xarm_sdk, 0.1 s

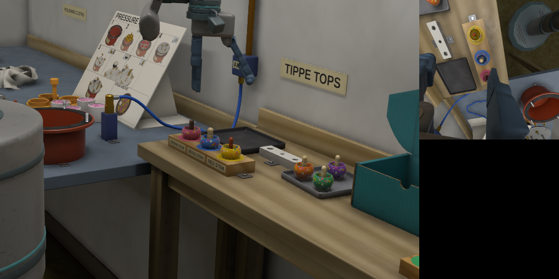R 537 -103 155, 0 1 -100, -66 76 1, 90. Camera -554 -955 442, 77 58 -28, 61 -79 5
arm.set_servo_cartesian([537.5, -103.2, 155.1, 179.7, 0.2, -139.0])
arm.set_gripper_position(850)

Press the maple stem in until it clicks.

arm.set_servo_cartesian([536.7, -101.9, 159.2, 179.4, -0.2, -139.1])
